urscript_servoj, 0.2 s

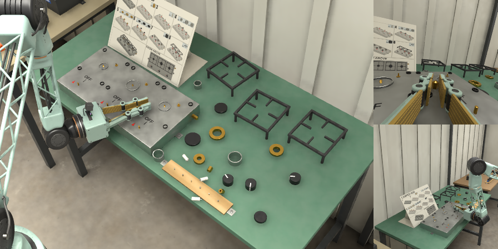R joints -37 67 132 -121 94 16, 747 183 80, 93 -37 -9, -37 -93 0, 15. Torso joints 147. Camera 22 -810 1435, 43 46 -78, 67 -74 -6
servoj([-0.6499, 1.1639, 2.3003, -2.1165, 1.6472, 0.2768])
rq_move(233)
set_torso([0.147])

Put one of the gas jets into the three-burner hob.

servoj([-0.6487, 1.1662, 2.3010, -2.1172, 1.6498, 0.2790])
rq_move(203)
